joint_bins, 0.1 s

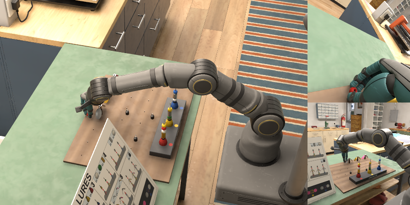R joints -12 48 -2 61 -37 57 77, 650 24 22, 0 0 -100, 64 -77 0, 8, tips 13 29 105, 20 49 106, 5 50 106. Torso joints 448. Base. Camera 171 1218 1232, 15 -72 -67, -97 -23 3

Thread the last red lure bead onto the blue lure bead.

128 128 128 128 128 128 128 0 128 130 127 128 127 128 128 127 127 128 128 128 128
